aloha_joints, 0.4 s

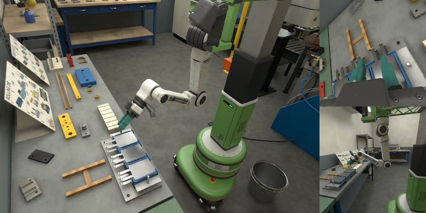R joints -17 -16 4 136 -2 -71 35, 743 18 150, 75 14 -65, -18 -90 -40, 33. Torso joints 584. Base. Camera 976 741 841, -41 -68 -61, -87 48 5
[-0.292, -0.274, 0.063, 2.380, -0.028, -1.242, 0.606, 0.35, 0.584, 0.000, 0.000, 0.000]

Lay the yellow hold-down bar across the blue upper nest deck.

[-0.328, 0.047, 0.145, 2.232, -0.105, -1.695, 0.153, 0.35, 0.584, 0.000, 0.000, 0.000]
